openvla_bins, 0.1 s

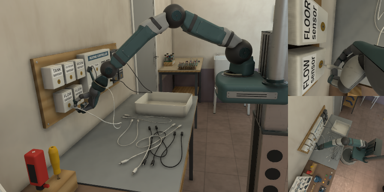R -311 58 1023, -83 48 -29, 18 72 67, 1, tips 18 34 106, 19 56 108, 7 44 64. Base. Camera 566, -5 -96 -28

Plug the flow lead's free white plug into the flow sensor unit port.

127 127 128 130 127 126 0 128 128 128 128 128 128 128 128 128 128 128 128
